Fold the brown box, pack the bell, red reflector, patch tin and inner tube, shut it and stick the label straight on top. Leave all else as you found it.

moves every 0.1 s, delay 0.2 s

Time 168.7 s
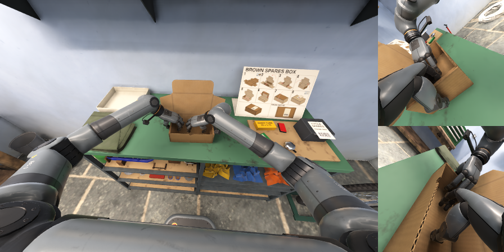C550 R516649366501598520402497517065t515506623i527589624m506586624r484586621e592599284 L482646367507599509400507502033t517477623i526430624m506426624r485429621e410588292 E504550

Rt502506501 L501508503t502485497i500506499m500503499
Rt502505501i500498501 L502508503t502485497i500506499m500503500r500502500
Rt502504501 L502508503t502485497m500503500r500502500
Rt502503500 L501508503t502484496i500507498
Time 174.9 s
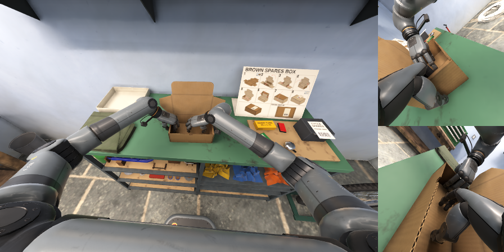C550 R516649366500598520401497517065t515507623i527589625m506586624r484586621e592599284 L479649366507599508400507502011t517472624i524445626m506444624r487444621e409588291 E504550

Lt503474489i499515492m500508496r500504498
Lt503476490i499515493r500505498
Lt503476490m500508496r500504498
hold
hold
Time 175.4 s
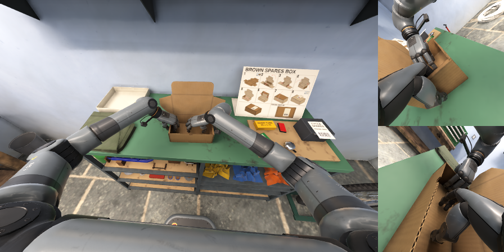C550 R516649366500598520401497517065t515507623i527589625m506586624r484586621e592599284 L479649366507599508400507502004t517465622i524446624m506445624r487445621e409588291 E504550

hold
hold
L499501503
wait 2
L499500502507499498500t503479492i499513495m500508497
L499499500515498496500t502483494i499511496m500507497r500503499
L499498500518498494500t502486496i499509497m500506498
L498499500518498494500t501488496i499508497m500506497
L498499500518497494500t501489497
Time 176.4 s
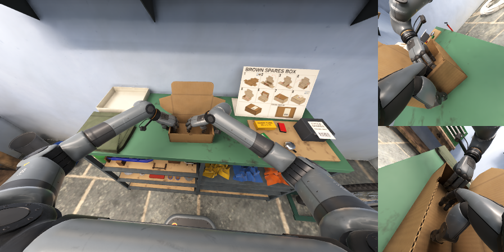C550 R516649366500598520401497517065t515507623i527589625m506586624r484586621e592599284 L478649366510597523401510502004t517466623i524445624m506445625r487444621e405589286 E504550

L498500501518497494500t501490497i499507497m500506497
L498500501518497494500t501491497m500505497
L498501502516496495500i500505498
L498504503510497497500t501491497
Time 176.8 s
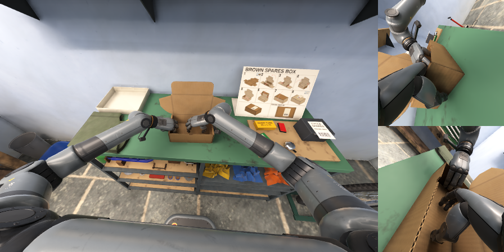C550 R515649366500598520401497517065t515507623i527589625m506586624r484586621e592599284 L478649366517585550402518502005t517467623i524446624m506444625r487443622e398594273 E504550

L497508503505499498500t500490497i500503499
L497511503m500504498
L496514503
L496515502t499490497i500502499
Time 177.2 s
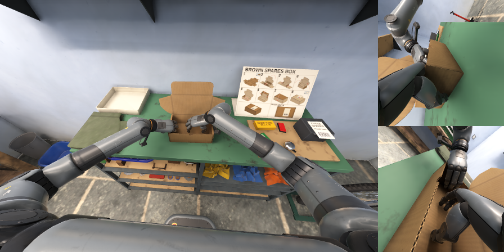C550 R515649366500598520401497517064t515508623i528590625m506586624r484586621e591599284 L478648366517581557402520500006t518468623i524447624m506445624r487443622e397595271 E504550

L496516502i500504499m500503499r500503499
hold
L496516503
hold
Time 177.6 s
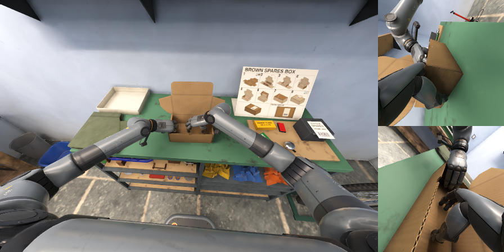C550 R515649366500598520402497517064t515508623i528590625m506586624r484586621e591599285 L478649367517581556402520500006t517468623i524447624m506445625r486442622e398596271 E504550

hold
R502521500 L496510503t500492498i500503499m500502499r500503499
L496504503t500497500i500501500m500501500r500501500
L496497503502502499500t500501500i500499500m500499500r500499500
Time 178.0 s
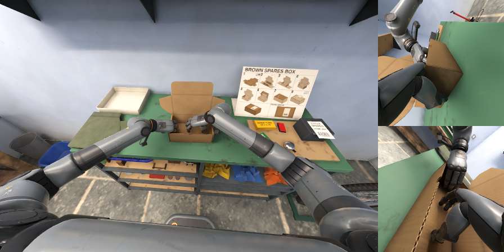C550 R515649367500598520402497517064t515508623i528590625m506586624r484586621e591599285 L478649367516581556402520500006t517468623i524447624m506445625r486442622e398596271 E504550

L497490503500502500500t500501500
L498481504495502501500t500502499i500499499m500499499r500499499
R503520500 L499474505489502503500t500503500i500499499m500499499r500499499
L500466505485500505500t500506500i501494499m500493499r499494499
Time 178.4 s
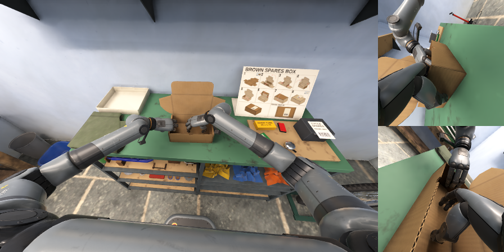C550 R516649366500598520401497517065t515507623i527589625m506586624r484586621e592599284 L478643366516583553402519501010t517469623i524444625m506442626r486439622e397592272 E504550

L500461504483497506500t500511501i502484500m500484500r499487500
L497468503487497504500t500515500i502478499m500486499r499485499
L490480503491498503500t500518500i502480500m500486499r499485499
L473484504494498502500t500518500i502484500m500485500r499488500
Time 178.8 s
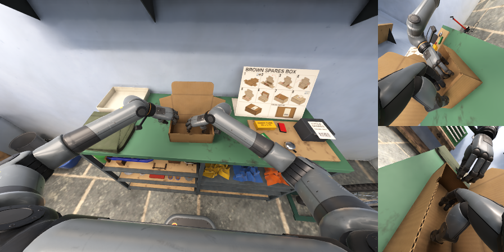C550 R516649366500598520401497517065t515506623i527589625m506586624r484586621e592599284 L478629366510593536401512496029t517477624i525433624m506431625r485430622e396586279 E504550

L456481506496497501500t500518500i501485501m500482501r499485500
L448482505497497500500t500515500i501487500m500481500r498482500e481477484
L448483505497497500500t500514499i501487501m500481500r498482500
L454485507497498501500t500511498i501489499m500485499r499485500
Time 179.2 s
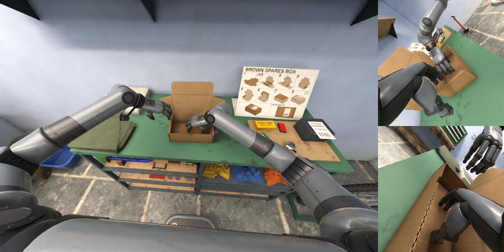C550 R516649366500598520401497517065t515506623i527589625m506586624r484586621e592599284 L464620366507595530401510492073t517500624i528410625m506411625r484412621e392578278 E504550

L462488510498498501500
L473493518498498501500i500496499m500497500
L483499528
L492503544499498500500
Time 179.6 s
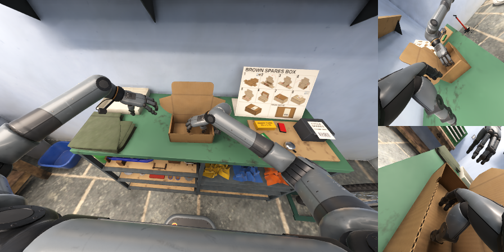C550 R516649366500598520401497517065t515506623i527589625m506586624r484586621e592599284 L444613368505596527401509488096t517513622i528399625m506393624r482394621e387571274 E504550

R504520500 L498506554
L503507547500498501500
L508506535500498501500i500498499
L516505520
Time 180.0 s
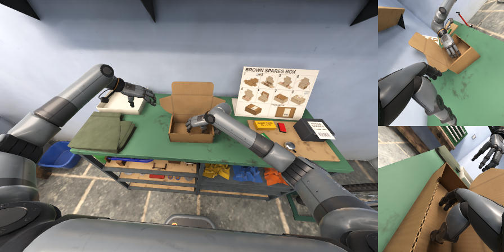C550 R516649366500598520401497517065t515506623i527589625m506586624r484586621e592599284 L442614384505596526401509486096t517513622i529396624m506393625r482394621e395574284 E504550

L522505509
L520505503e501499501
L515503498e496499496
L509503485
